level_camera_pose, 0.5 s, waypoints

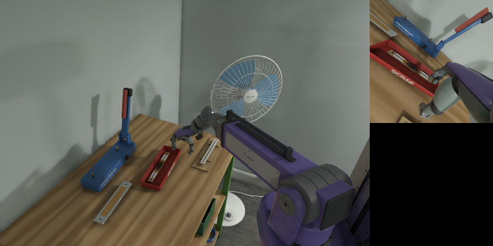R 16 782 957, -1 100 0, -93 -1 37, 61, tips 15 9 122, 24 87 123, 6 82 123, -8 31 79, -18 32 70. Base. Camera 860, 2 56 83, 100 -4 0
R504695489499600500407499537061t500500500i500500500m500500500r500500500l500500500 B500500500

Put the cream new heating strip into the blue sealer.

R530697501500600501409500541035t500514500i500485500m500489500r500500499
